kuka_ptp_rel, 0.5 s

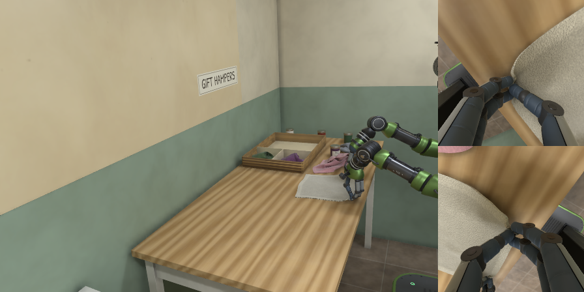R joints -11 -12 130 15 -76 161, 431 -123 847, 7 4 -100, -85 -52 -8, 0, tips 0 -4 145, 12 8 147, -12 2 145. L joints -19 -12 123 11 -72 163, 416 83 798, 1 0 -100, 81 -59 1, 0, tips 0 6 144, 12 -5 147, -12 -1 147. Torso joints 568. Base. Camera 225 1556 1500, 47 -83 -29, -88 -47 -8

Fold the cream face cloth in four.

R: PTP_REL {A1 0.00, A2 -0.05, A3 0.03, A4 0.01, A5 0.03, A6 -0.01}
R: GRIP(0.1)
L: PTP_REL {A1 1.66, A2 0.73, A3 2.88, A4 0.85, A5 -3.83, A6 -0.82}
L: SET_thumb({thumb_x 0.0, thumb_y -0.9, thumb_z 0.1})
